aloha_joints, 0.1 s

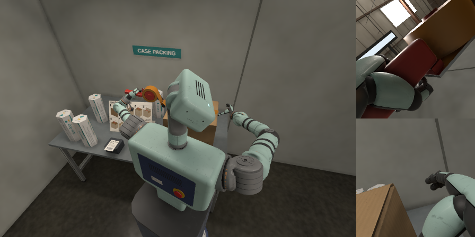R joints 74 28 -88 56 81 3 80, 656 22 427, 12 89 -44, 99 -11 4, 81, tips 12 -31 88, 18 110 90, 3 110 91. L joints 29 32 71 55 153 -117 -95, 443 585 547, 97 -8 24, 23 63 -74, 0, tips 31 -48 89, 16 -28 66, 5 -26 63. Torso joints 447. Base. Camera -342 -197 1157, 66 39 -64, 50 -86 0
[0.509, 0.552, 1.246, 0.959, 2.678, -2.048, -1.650, 0.00, 0.031, -0.048, 0.089, 0.016, -0.028, 0.066, 0.005, -0.026, 0.063, 1.297, 0.497, -1.536, 0.985, 1.405, 0.056, 1.391, 1.00, 0.012, -0.031, 0.088, 0.018, 0.110, 0.090, 0.003, 0.110, 0.091, 0.447, 0.000, 0.000, 0.000]

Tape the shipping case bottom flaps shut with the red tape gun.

[0.505, 0.539, 1.249, 0.957, 2.679, -2.047, -1.655, 0.00, 0.028, -0.062, 0.080, 0.018, -0.036, 0.041, 0.005, -0.038, 0.041, 1.285, 0.497, -1.511, 0.986, 1.408, 0.043, 1.373, 1.00, 0.013, -0.031, 0.088, 0.018, 0.110, 0.090, 0.003, 0.111, 0.091, 0.447, 0.000, 0.000, 0.000]
